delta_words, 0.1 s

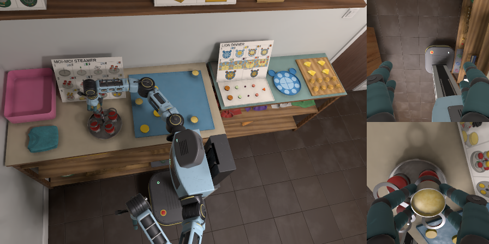R -339 1444 767, 0 100 0, 25 0 97, 34, tips 19 -25 130, 19 26 131, -19 25 131, -19 -25 130. L -35 1259 139, 0 100 0, -21 0 98, 112, tips 19 66 131, 19 -66 131, -19 -66 131, -19 66 131. Base. Camera 1607, 12 89 43, 99 -14 0

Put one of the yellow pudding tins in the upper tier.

R right 1 down 4 close 15t500514495i500477492m500478492r500522492 L right 0 B500500500
